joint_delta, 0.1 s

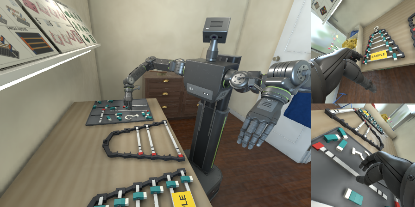R joints 101 87 -123 106 116 -42 -54, 424 -359 39, 0 0 -100, 56 83 0, 21, tips 13 22 105, 20 56 105, 5 56 105, -8 34 55, -18 33 50. L joints 27 102 -12 119 91 -65 28, 437 400 270, 0 0 -100, -100 0 0, 81, tips 13 10 103, 18 -89 104, 3 -90 105, -11 -90 102, -24 -88 86. Torso joints 690. Base. Camera 874 490 523, -57 -70 -42, -78 62 4

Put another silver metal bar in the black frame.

R494497497496505507492499t500500500i499500500m500500500r500500500l500500500 B500500500
